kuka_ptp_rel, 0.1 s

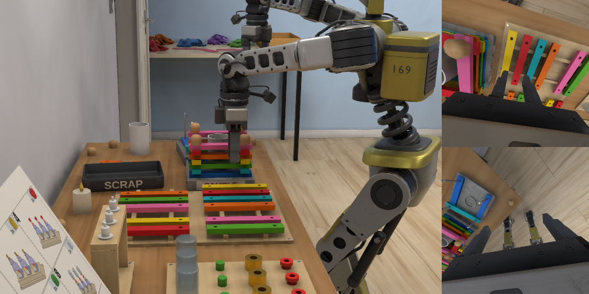R joints 104 20 -85 97 -76 98 -101, 402 -30 243, 0 0 -100, 0 -100 0, 110. L joints 71 118 -82 130 91 -78 -132, 214 450 108, 0 0 -100, -57 82 0, 32. Torso joints 370. Base. Camera -416 1614 509, 48 -83 -28, -87 -50 1

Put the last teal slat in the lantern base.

R: PTP_REL {A1 0.10, A2 -0.04, A3 0.07, A4 -0.14, A5 0.11, A6 0.12, A7 -0.06}
L: PTP_REL {A1 -0.04, A2 1.34, A3 -3.12, A4 -1.70, A5 -0.85, A6 2.61, A7 -3.61}
SET_torso({t1 -1.2})
